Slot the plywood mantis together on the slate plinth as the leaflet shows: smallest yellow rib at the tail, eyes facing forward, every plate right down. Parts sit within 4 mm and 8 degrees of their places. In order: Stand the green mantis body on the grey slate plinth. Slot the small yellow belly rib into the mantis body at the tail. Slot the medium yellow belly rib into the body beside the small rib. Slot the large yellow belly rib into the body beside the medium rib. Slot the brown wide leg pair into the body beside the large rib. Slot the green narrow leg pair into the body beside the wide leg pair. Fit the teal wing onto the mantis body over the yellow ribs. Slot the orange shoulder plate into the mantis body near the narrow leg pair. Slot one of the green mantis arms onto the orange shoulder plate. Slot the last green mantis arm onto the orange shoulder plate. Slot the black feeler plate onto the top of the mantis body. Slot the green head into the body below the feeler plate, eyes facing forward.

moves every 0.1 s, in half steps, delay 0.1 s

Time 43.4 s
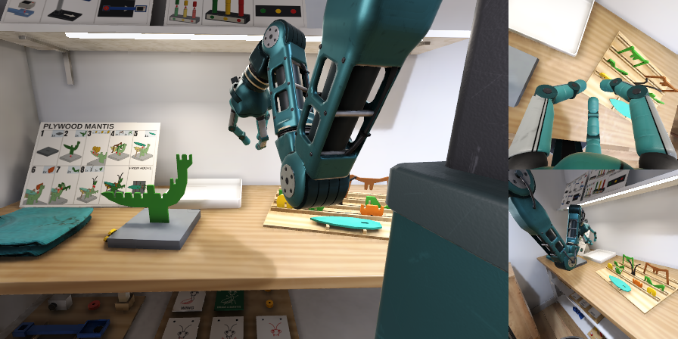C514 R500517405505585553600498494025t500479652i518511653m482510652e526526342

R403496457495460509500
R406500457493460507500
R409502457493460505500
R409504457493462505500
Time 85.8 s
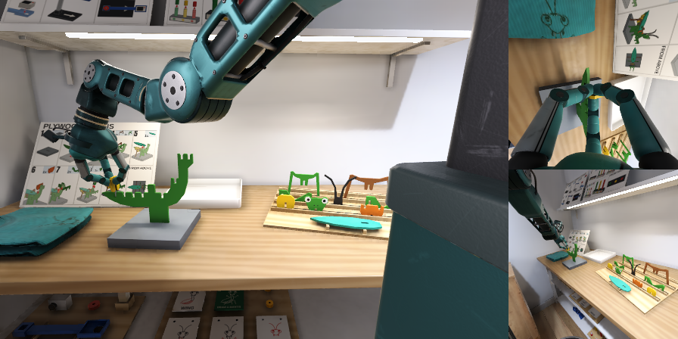C514 R411542395491588547552464577002t500493652i506503652m487507651e480492346

R500518500
R500518500
R500514500
R501510499
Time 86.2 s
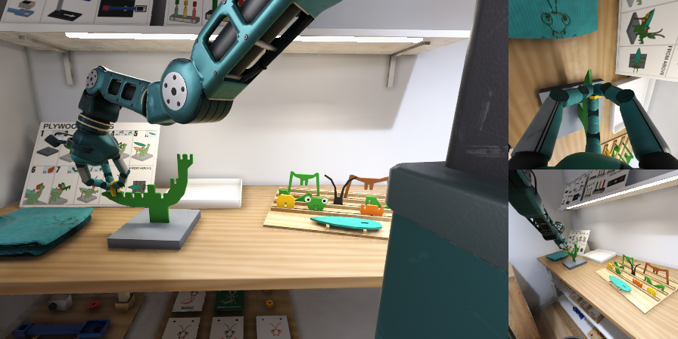C514 R411545395491588546553465577002t500493652i506503652m487507651e481493346

R500510497503500500500
R500510497
R500510494506500500500
R501508493506500500500
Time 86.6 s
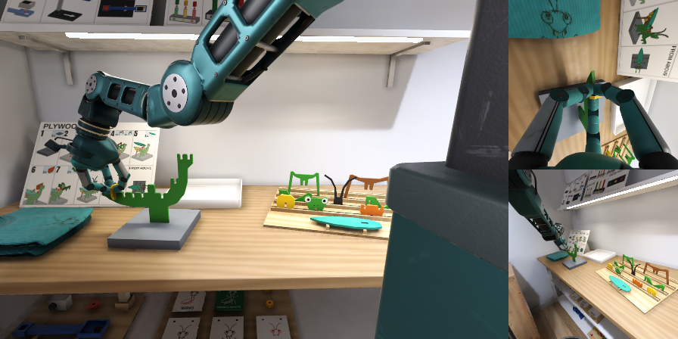C514 R411547395491588547553464577002t500493652i506503652m487507651e481493346

R501506493
R501504499503500500500t500513493i483490488m515491491
Rt500515491i481489486m517490489
R501504501500500500500t500516490i479488484m519489487
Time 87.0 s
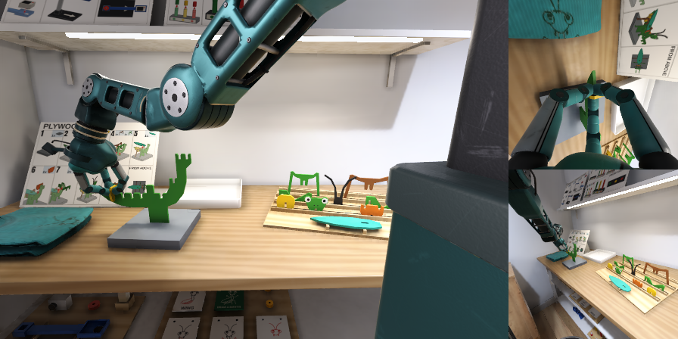C514 R411548394491586550553461576002t500493652i506503652m488507651e481495344

Ri479488485m519489488
Rt500510494i486492490m514492492
Rt500498498i499499497m505497498
Rt500490500i508505500m498501501
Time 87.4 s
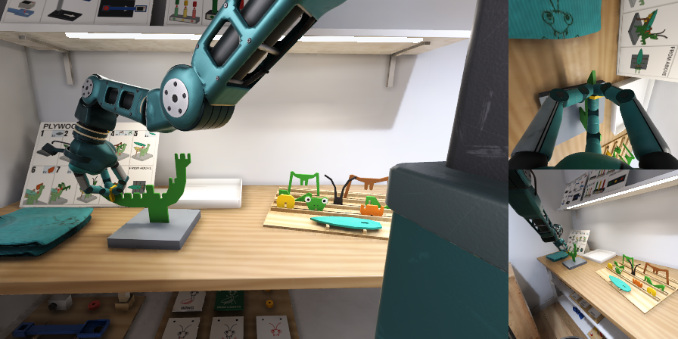C514 R411548394491586550553461576001t500493652i505503652m488507651e482495344

Rt500490501i509505501m497502501
Rt500491502i510506502
Rt500496501i505503501m497502501
R500498500t500499500i501501500m498501501
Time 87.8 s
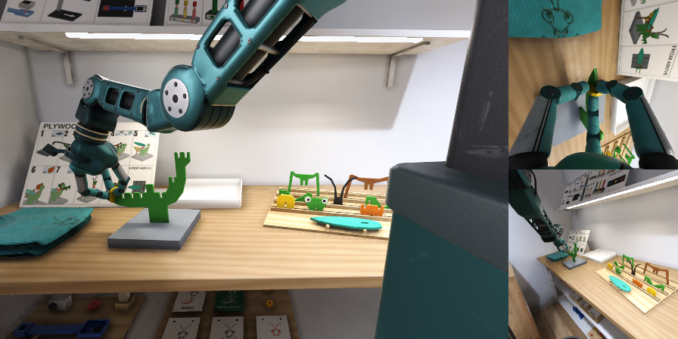C514 R411548394491586550553461576017t500483652i514508652m486508652e482495344

Rt500501500
hold
hold
R500492497m500500501
R501484496
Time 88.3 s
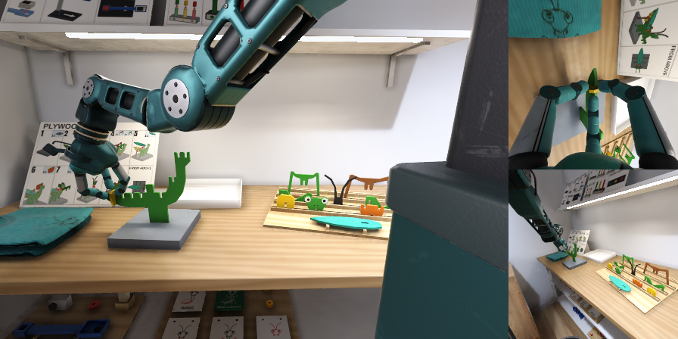C514 R411548394491586550553461576019t500482653i515509652m485509652e482495344

R501472493m501500500
R502462491t500497500i502501500m498501499
R504446493t500496500i503502500m497502499
R510434495500502500500
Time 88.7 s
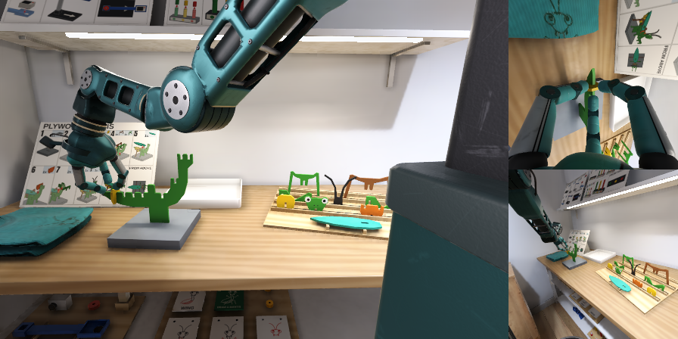C514 R411543393491586550553461576020t500482653i516509652m484509653e482496343

R523430508501506499500
R543436521500512497500
R568448535501518496500
R588460543504522496500
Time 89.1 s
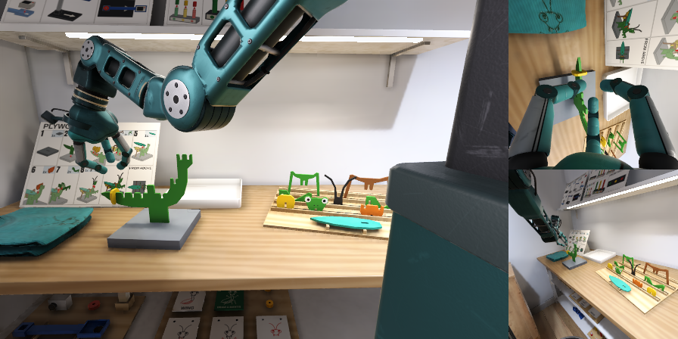C514 R416529394493586551555461574026t500478653i518511652m482511652e482495344

R601476544504526496500
R605486542504528496500
R608492539504530496500
R609496538504530498500
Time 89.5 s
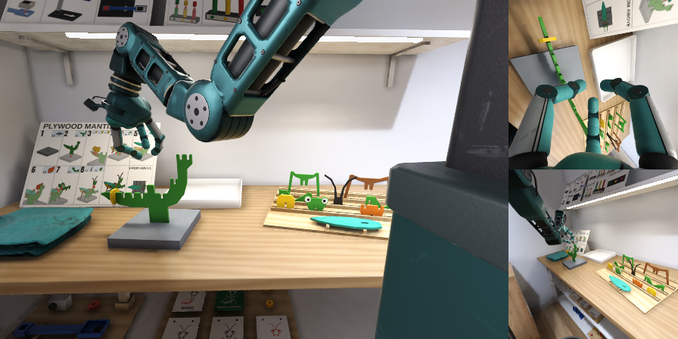C514 R436523403504585553566458562026t500478653i518511652m481511652e490500347

R609498538509532502500
R612500538510534504500
R612502532510534504500
R613502528510534504500
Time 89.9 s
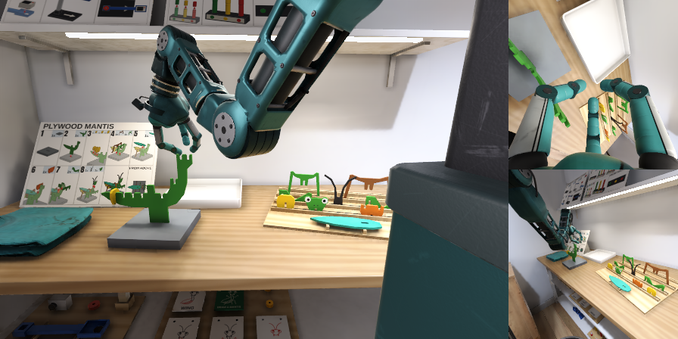C514 R459523410515582555579456544026t500478653i518511652m481511652e501507348

R613504522509536502500
R613506519507536501500
R612510514504536498500
R615510511504534498500
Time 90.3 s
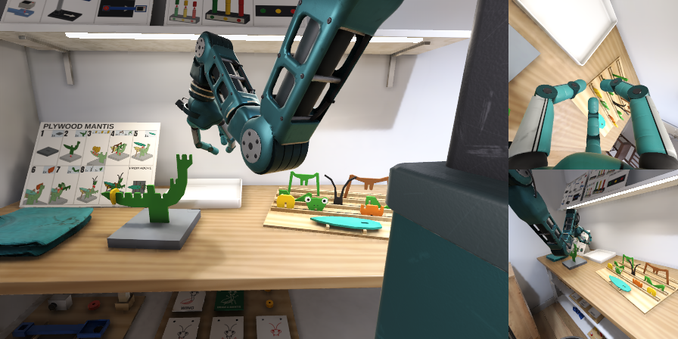C514 R483523415527580554588457520026t500478653i518511652m481511652e512513346

R615512508503534497500
R614516507500536497500
R612518505497536494500
R612520503495536493500
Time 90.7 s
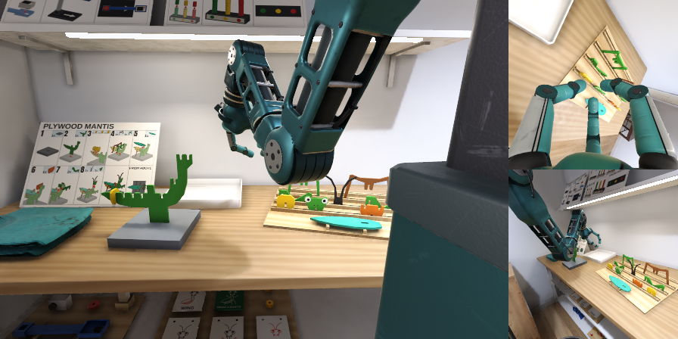C514 R507526416540579547590456498026t500478653i518511652m481511652e521516344

R613524501494536492500
R612528500491534492500
R610530495488534492500
R610530493488534492500
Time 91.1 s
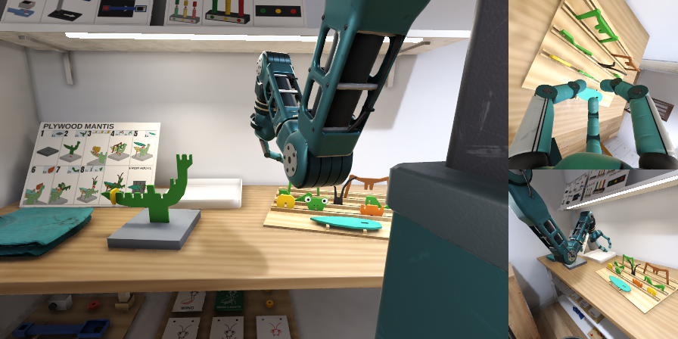C514 R531531416554578532584451478026t500478653i518511652m481511652e528518344

R610530498491534492500
R612530505495534493500
R612532508498534493500
R611534507501532493500
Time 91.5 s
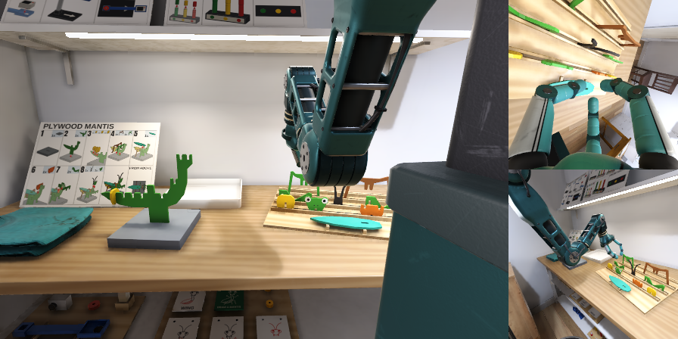C514 R555537415563577512574445462026t500478653i518511652m481511652e535517345

R609536503501530493500
R606538497500528494500
R606542491500526494500
R603548486501522493500
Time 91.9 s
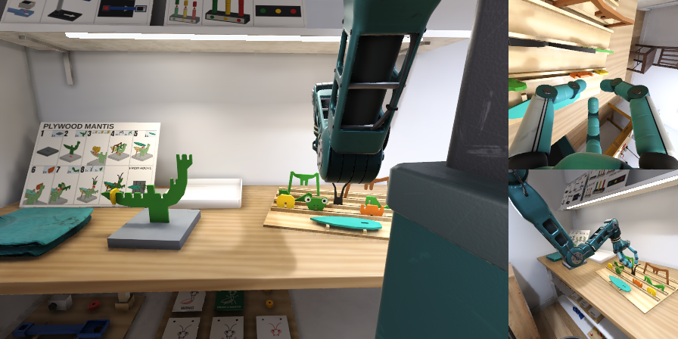C514 R577545415567574496561442447026t500478653i518511652m481511652e542517347

R590552482500518494500
R571552482500514494500
R549544485500508497500
R529536492501504499500
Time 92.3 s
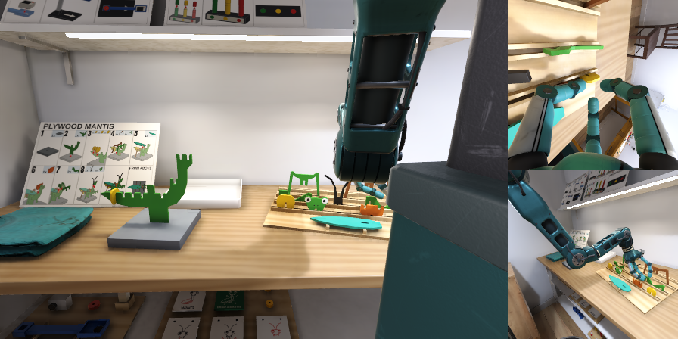C514 R596555411569571486551439439026t500478653i518511652m481511652e548516346

R514520497
R503508500
hold
hold
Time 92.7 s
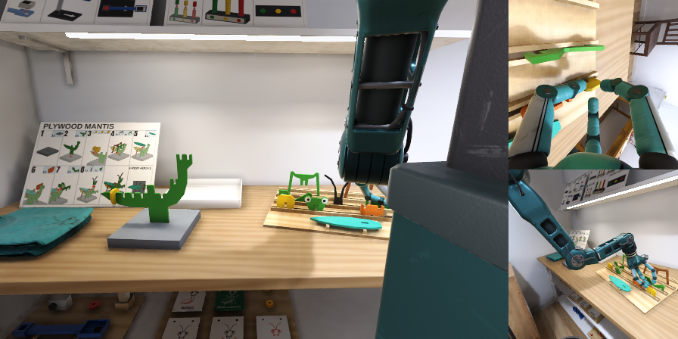C514 R600560410569571485549439438026t500478653i518511652m481511652e549517345

R501506499
R504514498500498500500
R507520495
R508520497
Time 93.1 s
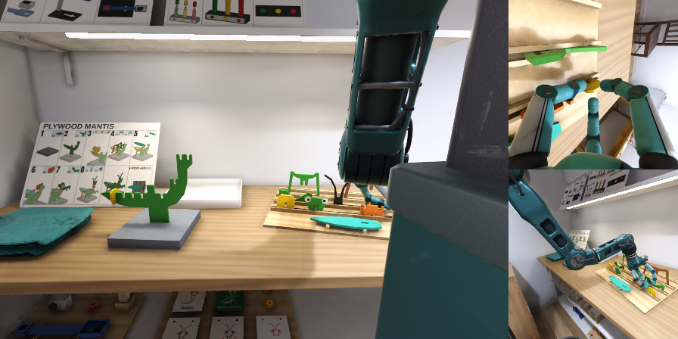C514 R601562410569571486550439438026t500478653i518511652m481511652e549517345

R507516498
R504510501
R501506501
R500502500
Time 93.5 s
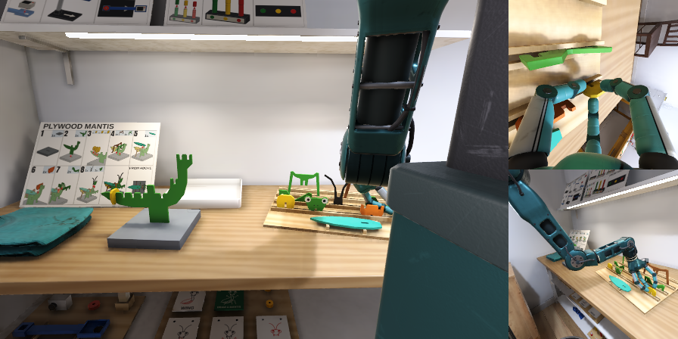C514 R602565409569571485550439438026t500478653i518511652m481511652e549517344

hold
Rt500503500i498499500m502499500
Rt500505500i496498500m504498500
Rt500505500i496498500
Rt500505500i496498500m504498500
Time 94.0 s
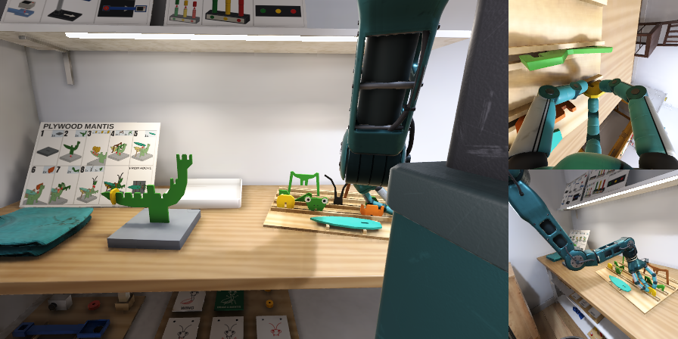C514 R602565409569571486550439438020t500482653i516509652m484509652e549517344

Rt500505500i496497500m504498500
Rt500505500i496497500m504498500
Rt500505500i495497500m504498500
Rt500505500i495497500m501500500
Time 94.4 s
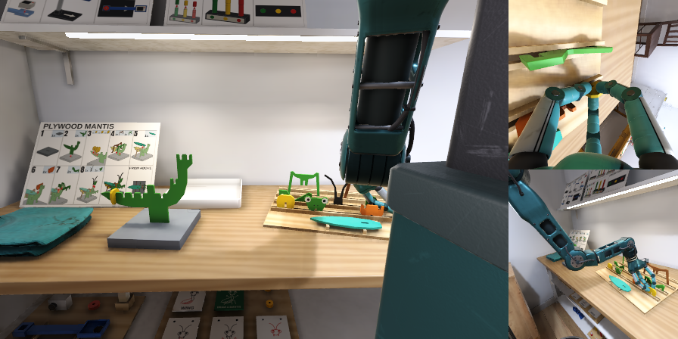C514 R602565409569571486550439438010t500488653i512507653m487507653e549517344

Rt500500499i495497500
Rt500499499i494497499
Rt500505498i495497497m506497497
Rt500512495i488493492m514492492
